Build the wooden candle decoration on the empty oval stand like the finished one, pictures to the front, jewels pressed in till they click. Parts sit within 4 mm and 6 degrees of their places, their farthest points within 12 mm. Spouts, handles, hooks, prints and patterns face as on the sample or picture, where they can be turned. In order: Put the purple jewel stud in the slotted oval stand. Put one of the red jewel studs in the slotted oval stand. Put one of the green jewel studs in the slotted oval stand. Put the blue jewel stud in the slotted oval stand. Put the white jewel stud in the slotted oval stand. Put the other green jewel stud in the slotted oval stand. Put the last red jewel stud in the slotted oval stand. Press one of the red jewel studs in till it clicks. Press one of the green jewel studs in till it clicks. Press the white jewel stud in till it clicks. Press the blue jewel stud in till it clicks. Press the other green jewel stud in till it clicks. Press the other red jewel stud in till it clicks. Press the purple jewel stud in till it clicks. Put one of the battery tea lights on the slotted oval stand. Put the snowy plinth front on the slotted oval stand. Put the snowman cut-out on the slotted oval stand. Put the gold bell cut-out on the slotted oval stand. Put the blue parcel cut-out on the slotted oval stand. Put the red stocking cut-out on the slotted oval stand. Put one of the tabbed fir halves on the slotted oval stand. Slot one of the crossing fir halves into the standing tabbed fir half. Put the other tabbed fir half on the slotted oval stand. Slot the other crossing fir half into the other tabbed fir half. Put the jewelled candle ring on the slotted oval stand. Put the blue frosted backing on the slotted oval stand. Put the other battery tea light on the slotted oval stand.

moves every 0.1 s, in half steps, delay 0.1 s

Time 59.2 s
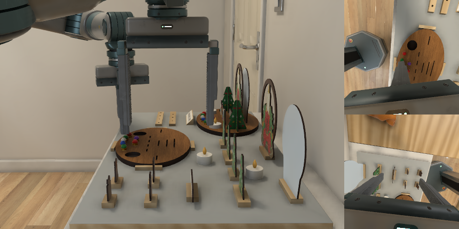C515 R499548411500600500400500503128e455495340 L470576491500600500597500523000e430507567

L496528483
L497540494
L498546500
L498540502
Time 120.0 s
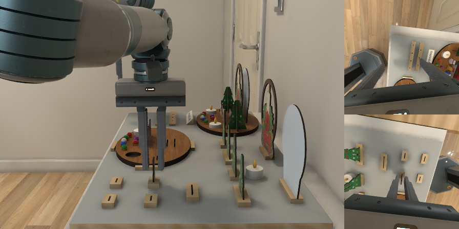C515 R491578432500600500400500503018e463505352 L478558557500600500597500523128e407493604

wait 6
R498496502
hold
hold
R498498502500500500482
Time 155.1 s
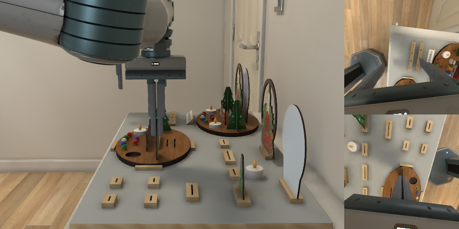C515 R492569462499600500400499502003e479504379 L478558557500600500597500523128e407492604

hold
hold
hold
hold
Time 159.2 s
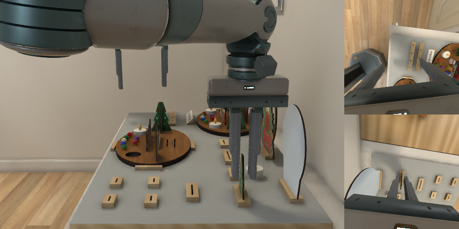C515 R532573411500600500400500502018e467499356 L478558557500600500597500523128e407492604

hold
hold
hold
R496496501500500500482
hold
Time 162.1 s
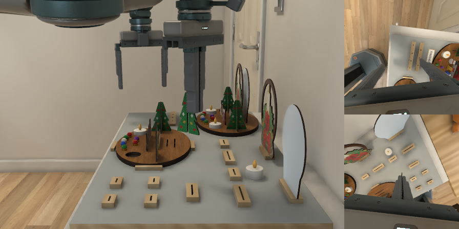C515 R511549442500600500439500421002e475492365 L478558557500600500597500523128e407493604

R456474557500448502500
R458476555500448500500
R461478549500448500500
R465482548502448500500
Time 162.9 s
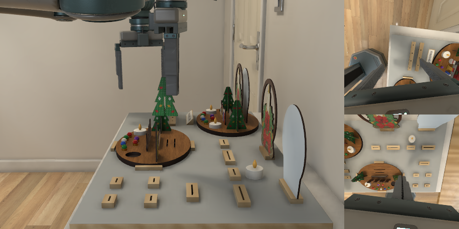C515 R500544456500600500489500401002e480490375 L478558557500600500597500523128e407492604

R468512542
R475522533500490500500
R483522520
hold
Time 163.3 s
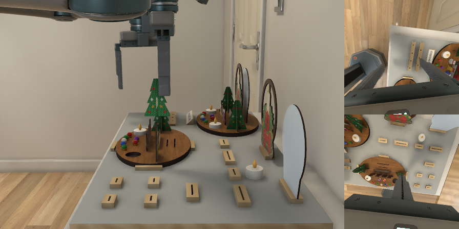C515 R497547462500600500497500400002e481491379 L478558557500600500597500523128e407492604

hold
hold
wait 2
R498504500
R498510500
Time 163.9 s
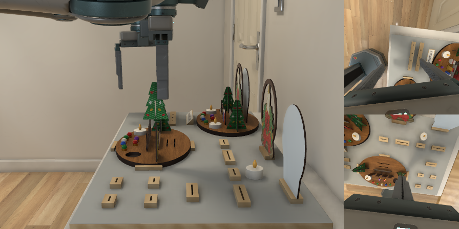C515 R496548462500600500498500400002e481492379 L478558557500600500597500523128e407492604

R498516500
R498516500
R498516500
R498512500
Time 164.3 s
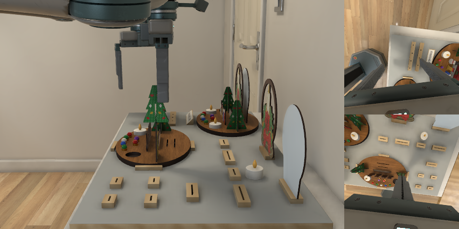C515 R496550462499600500498500400002e481493379 L478558557500600500597500523128e407492604

R498510500
hold
hold
hold
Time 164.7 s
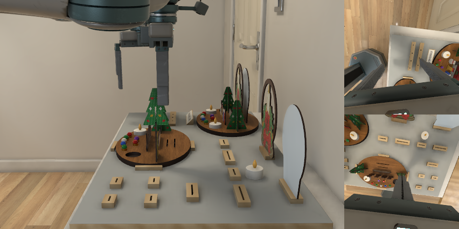C515 R496551462499600500498500400002e481494379 L478558557500600500597500523128e407492604

hold
hold
R498514500
R498526500
R498538500
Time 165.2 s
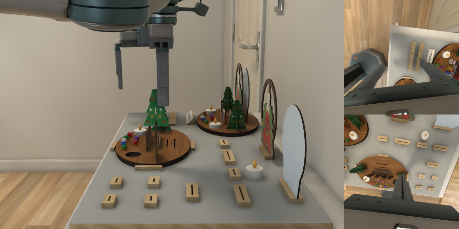C515 R496553462499600500498500400002e481494379 L478558557500600500597500523128e407493604

R498544500
R496542499
R496538499
R496532499
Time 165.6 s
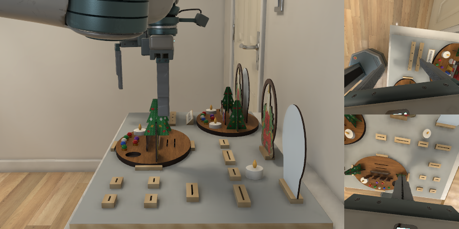C515 R496558462499600500498500400002e480497379 L478558557500600500597500523128e407493604

R498528500
R498520500
R498512500
hold
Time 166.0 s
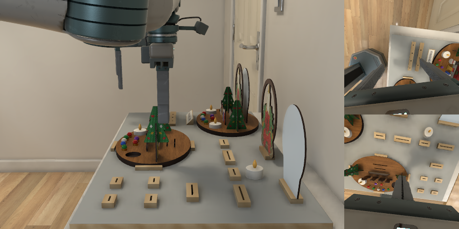C515 R496562462499600500498500400002e480499379 L478558557500600500597500523128e407493604

hold
hold
R498514500
R498528500
R498540500
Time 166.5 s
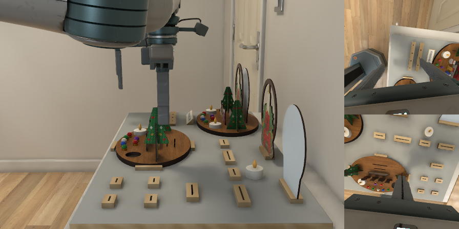C515 R496563462499600500498500400002e480499379 L478558557500600500597500523128e407492604

R498544500
R496542499
R496538499
R496532499
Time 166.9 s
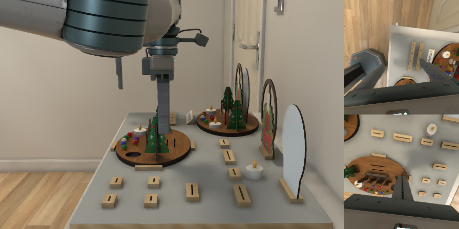C515 R496569462499600500498500400002e479502379 L478558557500600500597500523128e407493604

R496528499
hold
hold
hold
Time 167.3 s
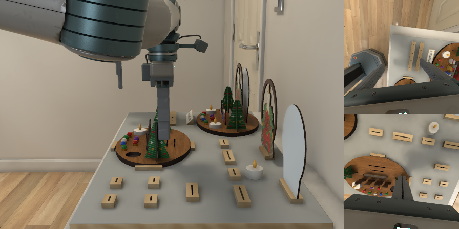C515 R496571462500600500498500400002e479503379 L478558557500600500597500523128e407492604

hold
R498506500
R498502500500500500511
R498500500
hold
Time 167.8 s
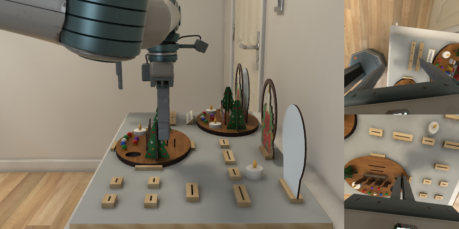C515 R496572462499600500498500400013e479504379 L478558557500600500597500523128e407493604

hold
R496492499
R496484499
R500474500
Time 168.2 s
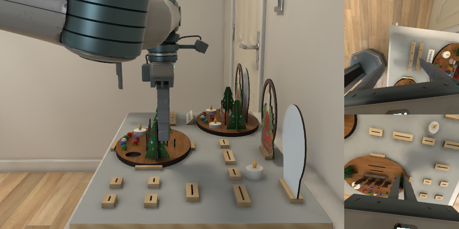C515 R496571462500600500498500400013e479503379 L478558557500600500597500523128e407492604

R514454502
R527438506500502500505
R537436507500512500500
R541442508500524500500
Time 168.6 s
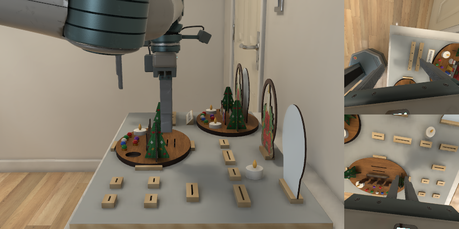C515 R500563463500600500496500400018e480500380 L478558557500600500597500523128e407492604

R543452508500538500500
R545458508500546500500
R549460511500552500500
R553460511500552500500
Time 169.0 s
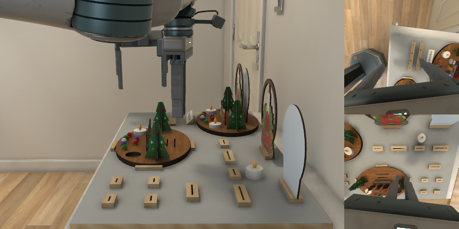C515 R507557464499600500475500403018e482497383 L478558557500600500597500523128e407492604

R557460512498554498500
R563458510498554498500
R565458513498554498500
R569456511500552498500
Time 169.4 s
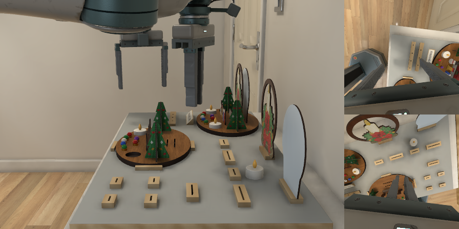C515 R516551466499600500449499414018e484494388 L478558557500600500597500523128e407492604

R569456513500552498500
R569456511500552498500
R569456513500554498500
R569456513500554498500
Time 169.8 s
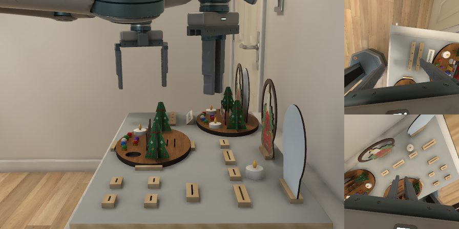C515 R528544468499600500425500434018e486490394 L478558557500600500597500523128e407492604

R569456513500554498500
R569458511500554500500
R569458511500552498500
R565462511500552498500
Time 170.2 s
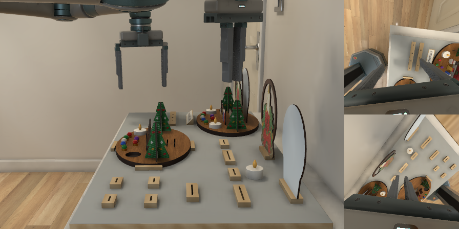C515 R538539469499600500411499454018e487486402 L478558557500600500597500523128e407492604

R561464512498552498500
R555468509498554498500
R551474509498554498500
R547478508500552498500
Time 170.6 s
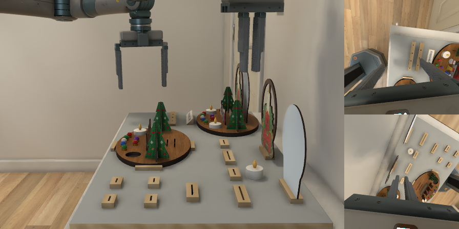C515 R547534471499600500402499481018e488482411 L478558557500600500597500523128e407492604

R549486509500544498500
R551496509500534498500
R543524508
R531558506
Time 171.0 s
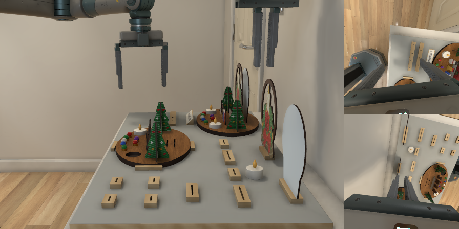C515 R555533472499600500400499501018e488479421 L478558557500600500597500523128e407492604

R516586502
R506598501
R500600498
R498598498
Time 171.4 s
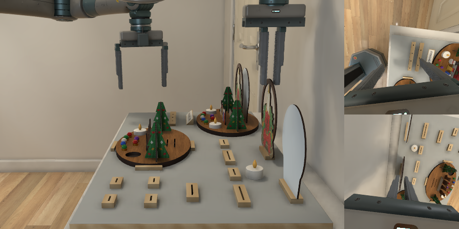C515 R558547473500600500400500502018e488486423 L478558557500600500597500523128e407492604

R496580499
R496560499
R496534499
R496516499
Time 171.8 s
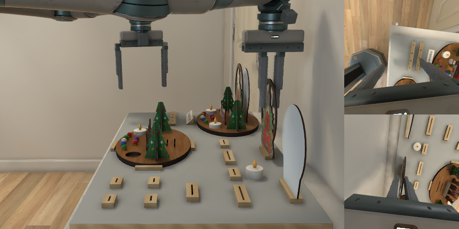C515 R558558473500600500400500502018e488492423 L478558557500600500597500523128e407492604

hold
hold
hold
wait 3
R494496499
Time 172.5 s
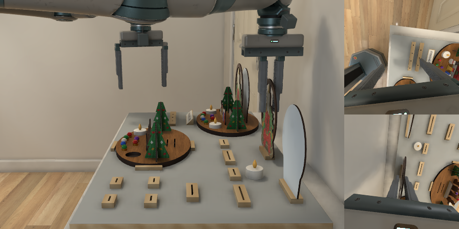C515 R558559473500600500400500502018e488492423 L478558557500600500597500523128e407492604

hold
hold
hold
R496498497500502500482
hold
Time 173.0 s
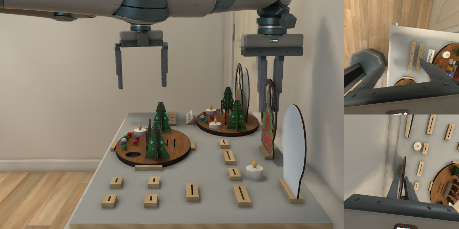C515 R558558473500600500400500502018e488492422 L478558557500600500597500523128e407492604

hold
R496498499500500500500
R496496499
R496490499
R496478499
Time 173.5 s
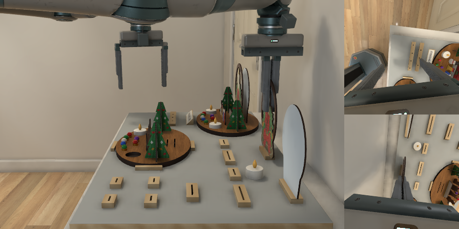C515 R558558473500600500400500503003e488492423 L478558557500600500597500523128e407492604

R490462501
R479448505
R448444513
R416446521
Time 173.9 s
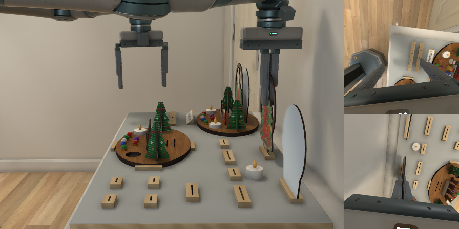C515 R556552473500600500400500503003e488489420 L478558557500600500597500523128e407492604

R385458529
R369470533
R356482537
R354488539
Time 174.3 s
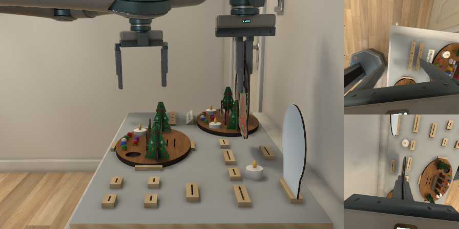C515 R538547478501600500400501503003e488490409 L478558557500600500597500523128e407492604

R352492539
R352496539
R354502539
R360510538
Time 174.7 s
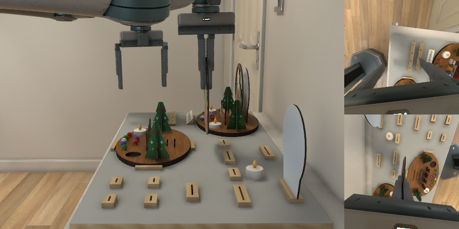C515 R517546484501600500400501503003e487493405 L478558557500600500597500523128e407492604

R377522532
R398532527
R429538519
R458534511500498502500
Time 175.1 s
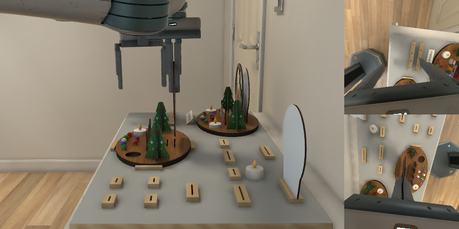C515 R500550489501600500400501503003e487497406 L478558557500600500597500523128e407492604

R479524505
hold
hold
hold
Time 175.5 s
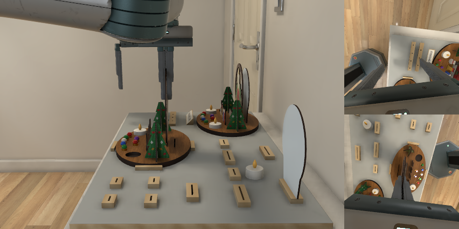C515 R498554489500600500400500502003e486499406 L478558557500600500597500523128e407492604

hold
R496506499
R492514499
R492516499
R494514499
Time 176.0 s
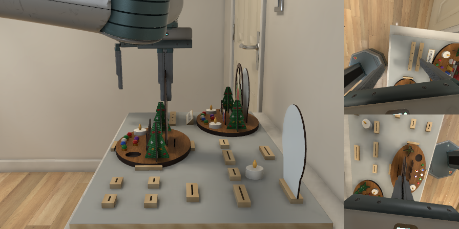C515 R497555489500600500400500502003e486500406 L478558557500600500597500523128e407492604

R500506500
R504504501
R506504501
R508504501
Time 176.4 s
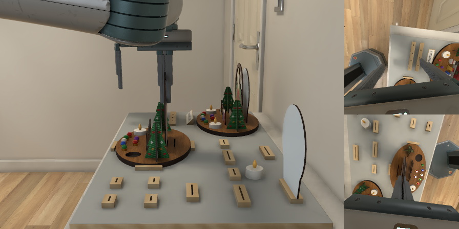C515 R497556489499600500400499502003e486500406 L478558557500600500597500523128e407492604

R510504499500502498500
R510504499
R504506499
R500506498
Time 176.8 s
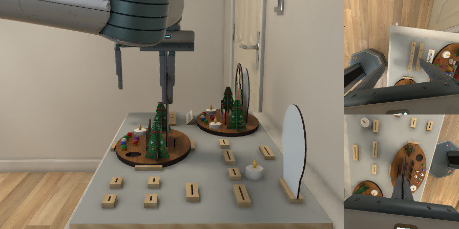C515 R498556489498600500400498502003e486500406 L478558558500600500597500523128e407493604

R494512499
R492516499
hold
hold
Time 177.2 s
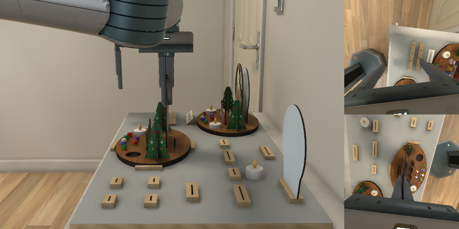C515 R498557489500600500400500503003e486501406 L478558557500600500597500523128e407492604

hold
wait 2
R498512500
R498516500
R498518500
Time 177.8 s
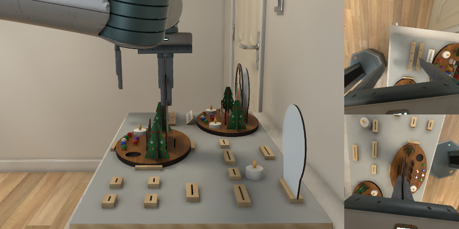C515 R498558489500600500400500503003e486501406 L478558557500600500597500523128e407493604

hold
hold
hold
R498508500
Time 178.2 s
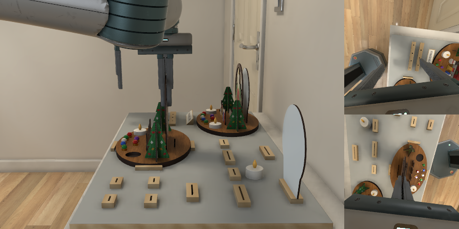C515 R498558489500600500400500503003e486501406 L478558557500600500597500523128e407493604

R498502500500500500510
R496500499
hold
hold
R496492497
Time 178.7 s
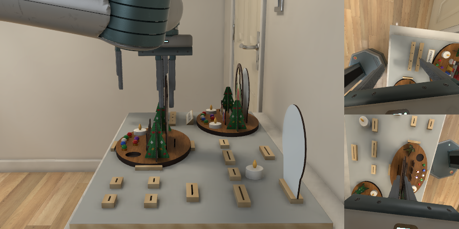C515 R498559490500600500400500503013e486501406 L478558558500600500597500523128e407493604

R498486498
R498474498
R500450500
R498424500e509442507
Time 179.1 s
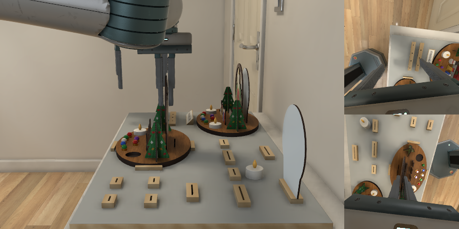C515 R498556489500600500400500503013e486500406 L478558557500600500597500523128e407492604

R498394500e511414508
R501374496500500500505e510392501
R515374476e504386486 Le503504496
R537390452e498398467
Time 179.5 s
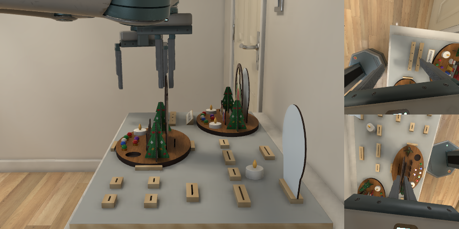C515 R498541489500600500400500503018e488486405 L478558557500600500597500523128e407492604

R561422423e492426442
R577452403
R587478391
R592492385
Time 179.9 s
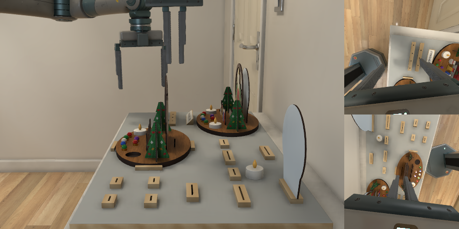C515 R507530478500600500400500503018e486476395 L478558557500600500597500523128e407493604

R594500383
R594502383
R594504385
R592504385
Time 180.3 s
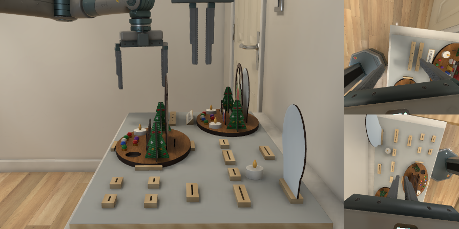C515 R521530461500600500400500503018e483477385 L478558557500600500597500523128e407493604

R594504385
R594504383
R594504385
R592506385
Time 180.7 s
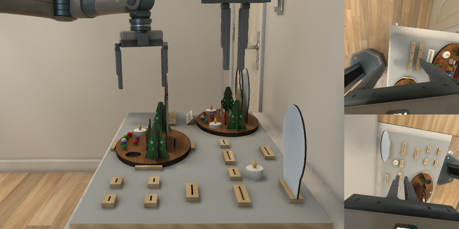C515 R536530444499600500400499503018e481478379 L478558557500600500597500523128e407493604

R589512391
R582520398
R570536414
R553552432
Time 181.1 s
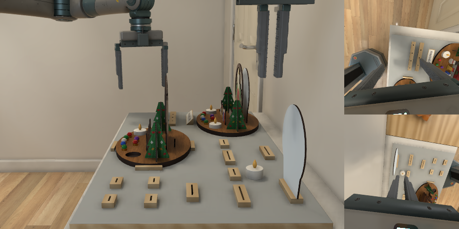C515 R550533427499600501400499503018e481478378 L478558557500600500597500523128e407493604

R534568458
R517578478
R505570493
R500554498
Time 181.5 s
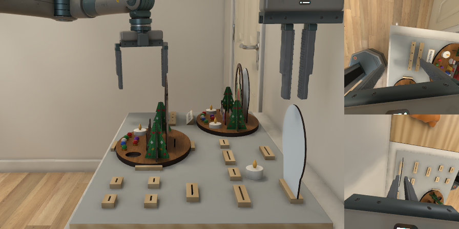C515 R556543420499600500400499503018e481483378 L478558557500600500597500523128e407493604

R498532500
hold
hold
hold
